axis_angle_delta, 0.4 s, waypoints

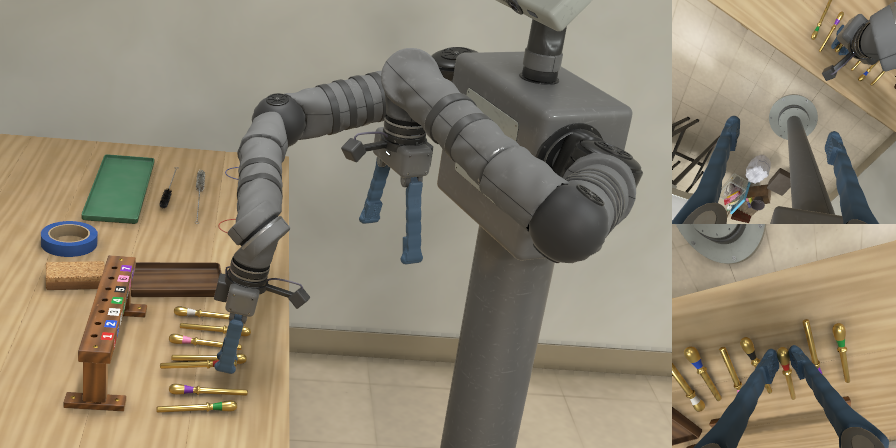R 569 50 40, 14 -5 -99, 40 92 0, 16. L 369 192 327, 0 0 -100, 6 -100 0, 124. Camera 1088 1539 1067, -38 -82 -43, -92 37 10

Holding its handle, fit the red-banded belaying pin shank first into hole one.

right position: 2.4 1.2 4.9; rotation: 0.71 0.37 -0.60 29.6; gripper: 0.0
left position: 0.0 0.0 0.0
